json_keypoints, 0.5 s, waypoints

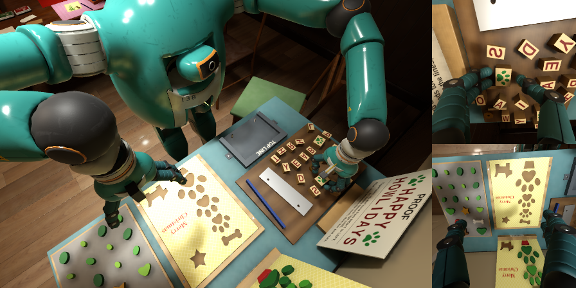R 372 -289 265, 0 0 -100, 0 100 0, 126, tips 0 -75 146, 12 74 147, -12 74 147. L 566 152 53, 0 0 -100, -99 11 0, 40, tips 0 29 145, 12 -28 147, -12 -28 147. Base. Camera 561 -256 664, -43 32 -85, 63 78 -3
{"right": {"points": [371.6, -289.5, 384.7, 371.4, -362.4, 264.6, 371.7, -216.3, 264.8], "thumb": [0.0, -74.9, 145.6], "index": [11.5, 73.6, 146.7], "middle": [-11.5, 73.6, 146.7]}, "left": {"points": [566.2, 152.0, 173.0, 536.4, 155.6, 53.0, 595.8, 149.2, 52.9], "thumb": [0.0, 29.0, 145.3], "index": [11.5, -27.9, 146.6], "middle": [-11.5, -27.9, 146.6]}, "base": [0.0, 0.0, 0.000]}

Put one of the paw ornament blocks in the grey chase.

{"right": {"points": [371.5, -289.4, 384.8, 371.4, -362.3, 264.7, 371.7, -216.2, 264.9]}, "left": {"points": [566.7, 151.6, 159.3, 541.9, 154.6, 39.3, 591.4, 149.2, 39.3], "thumb": [0.0, 24.5, 145.3], "index": [11.5, -23.4, 146.6], "middle": [-11.5, -23.4, 146.6]}, "base": [-0.1, 0.1, 0.000]}
